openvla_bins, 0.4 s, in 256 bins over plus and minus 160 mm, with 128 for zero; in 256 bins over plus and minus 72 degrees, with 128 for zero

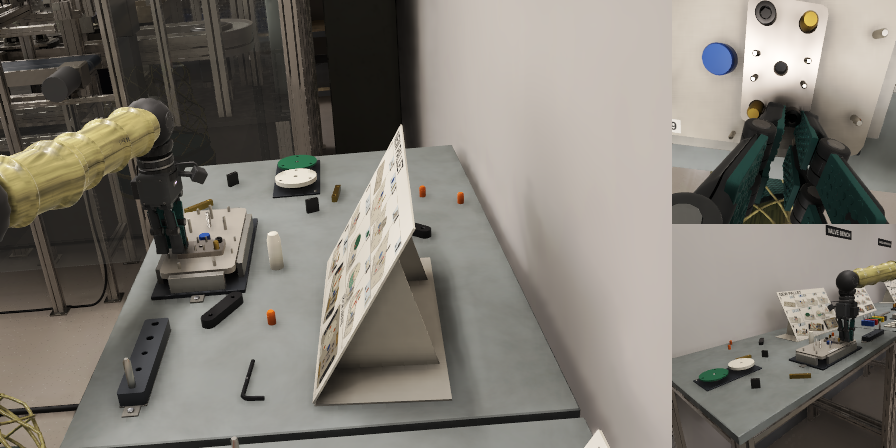R -306 34 1423, 9 90 42, -13 43 -89, 12. Base. Camera 672, -8 -90 -42

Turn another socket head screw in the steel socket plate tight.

129 130 124 126 104 117 61 128 128 128
